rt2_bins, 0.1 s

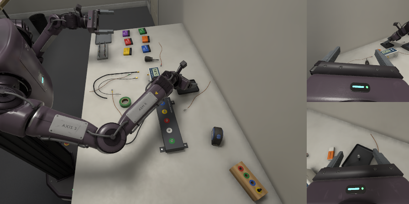R 764 -114 60, 77 28 -58, 34 -94 0, 93. L 500 273 268, 93 -36 -7, -36 -84 -40, 110. Base. Camera 346 -647 709, 23 58 -78, 91 -41 -3

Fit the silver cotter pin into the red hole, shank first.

0 128 128 126 128 128 127 114 128 128 128 128 128 128 0 128 128 128
